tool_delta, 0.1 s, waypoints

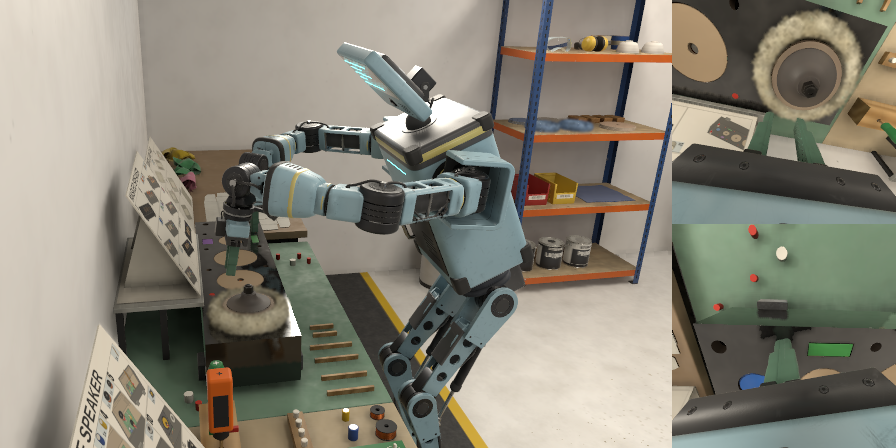R -238 693 1851, 0 100 0, 48 0 -88, 0. L -224 586 1306, -15 99 -4, 23 -1 -97, 30. Base. Camera 835, 1 34 94, 100 -3 0

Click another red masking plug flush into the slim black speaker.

R502501484500500500530 L499500499501500499500 B500500500
